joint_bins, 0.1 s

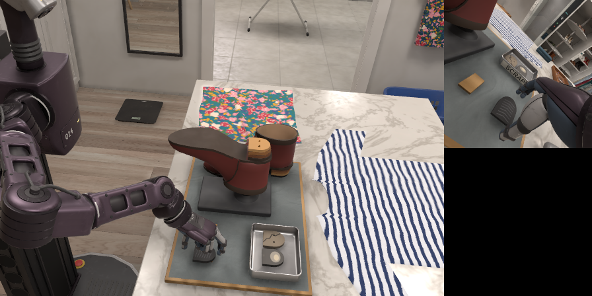R joints 104 61 -123 117 -132 52 -106, 501 -229 955, 0 0 -100, 100 1 0, 71, tips 13 -2 105, 20 81 106, 5 81 106, -8 34 55, -18 32 49. Torso joints 693. Base. Camera 585 -879 1752, -6 79 -61, 99 11 4

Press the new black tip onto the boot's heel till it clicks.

124 126 128 126 124 126 131 224 128 128 128 128 128 128 128 128 128 128 128 128 128 128 128 128 128 128 128
